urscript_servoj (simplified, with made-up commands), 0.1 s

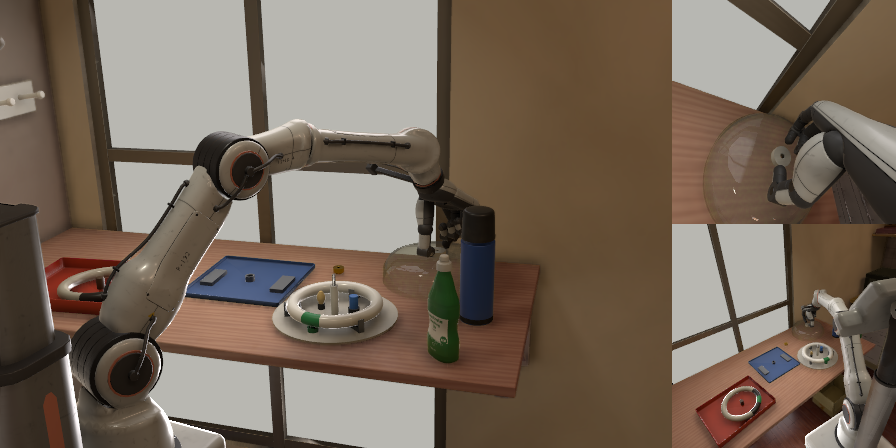R joints 25 35 67 -2 51 -32, 774 -283 830, -1 0 -100, 98 -21 -1, 28, tips 24 32 155, 24 101 157, 9 62 106, -14 57 94, -30 56 85. Torso joints 278. Base. Camera -749 -806 1433, 85 43 -31, 44 -90 -3
servoj([0.4424, 0.6031, 1.1672, -0.0389, 0.8854, -0.5620])
rq_move(203)
set_thumb([0.024, 0.032, 0.155])
set_index([0.024, 0.101, 0.157])
set_middle([0.009, 0.062, 0.106])
set_ring([-0.014, 0.057, 0.094])
set_little([-0.030, 0.056, 0.085])
set_torso([0.278])
set_base([0.000, 0.000, 0.0000])

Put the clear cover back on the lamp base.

servoj([0.4427, 0.6032, 1.1703, -0.0371, 0.8816, -0.5624])
set_thumb([0.023, 0.032, 0.155])
set_ring([-0.014, 0.058, 0.094])
set_little([-0.029, 0.056, 0.085])
